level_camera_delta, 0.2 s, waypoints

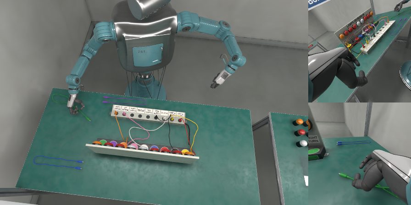R -470 1240 488, 45 79 -40, -66 0 -75, 10, tips 18 29 106, 17 65 108, 7 44 74. L 431 1104 649, -23 96 12, 48 0 88, 10, tips 18 -29 106, 18 -64 107, 7 -44 75. Base. Camera 1293, 3 91 41, 100 -3 0

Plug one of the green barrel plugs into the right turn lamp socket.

R502513498500500500499t500500500i500500500m500500500 L500500499500500500501t500500501i500500500m500500500 B500501500
